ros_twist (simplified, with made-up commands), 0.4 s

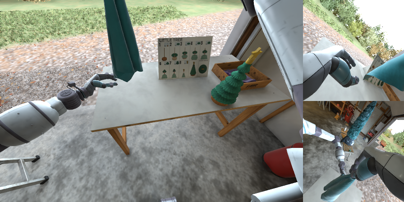R 692 34 645, 0 1 -100, -14 99 1, 0, tips 20 51 153, 30 61 154, 4 59 154. L 775 126 133, 9 -98 -19, -100 -9 -1, 40, tips 21 -28 153, 30 -88 154, 6 -88 155. Base. Head -10 50. Camera 218 -14 564, 63 -11 -77, -18 -98 0

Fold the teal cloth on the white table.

right_twist: {linear: {x: 0.000, y: 0.000, z: 0.000}, angular: {x: 0.00, y: 0.00, z: 0.00}}
right_gripper: {position: 0.000}
right_thumb: {thumb_x: 0.000, thumb_y: 0.000, thumb_z: 0.000}
right_index: {index_x: 0.000, index_y: 0.000, index_z: 0.000}
right_middle: {middle_x: 0.000, middle_y: 0.000, middle_z: 0.000}
left_twist: {linear: {x: 0.000, y: 0.000, z: 0.000}, angular: {x: 0.00, y: 0.00, z: 0.00}}
left_gripper: {position: 0.040}
left_thumb: {thumb_x: 0.000, thumb_y: 0.000, thumb_z: 0.000}
left_index: {index_x: 0.000, index_y: 0.000, index_z: 0.000}
left_middle: {middle_x: 0.000, middle_y: 0.000, middle_z: 0.000}
cmd_vel: {linear: {x: 0.000, y: 0.000}, angular: {z: 0.000}}
head: {pan: 0.00, tilt: 0.00}
